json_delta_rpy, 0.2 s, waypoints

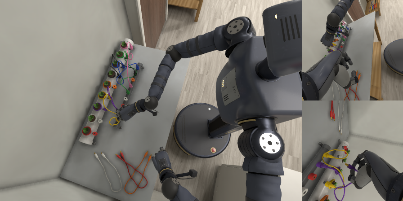R 634 25 199, 73 -43 -53, 50 87 0, 0, tips 18 36 105, 18 57 108, 7 45 62, -10 43 56, -22 41 51. L 378 278 221, 0 0 -100, -35 94 0, 10, tips 18 -29 107, 18 -65 108, 6 -43 74, -10 -41 66, -21 -39 60. Base. Camera 396 277 1106, 6 -33 -94, -100 -3 -5

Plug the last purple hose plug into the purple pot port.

{"right": {"position": {"x": 27.5, "y": -11.5, "z": 0.8}, "rotation": {"roll": -3.9, "pitch": -6.8, "yaw": 5.2}, "thumb": {"thumb_x": 2.2, "thumb_y": 16.4, "thumb_z": -8.8}, "index": {"index_x": 4.1, "index_y": -17.0, "index_z": -10.4}, "middle": {"middle_x": 0.0, "middle_y": 0.0, "middle_z": -0.1}, "ring": {"ring_x": -0.1, "ring_y": 0.3, "ring_z": -0.3}, "little": {"little_x": 0.4, "little_y": 0.0, "little_z": 0.0}}, "left": {"position": {"x": -0.1, "y": -0.1, "z": 0.1}, "thumb": {"thumb_x": 0.1, "thumb_y": 0.2, "thumb_z": 0.0}, "middle": {"middle_x": -0.3, "middle_y": -0.1, "middle_z": -0.6}, "ring": {"ring_x": 0.0, "ring_y": 0.0, "ring_z": -0.2}, "little": {"little_x": 0.6, "little_y": -0.5, "little_z": -0.8}}}
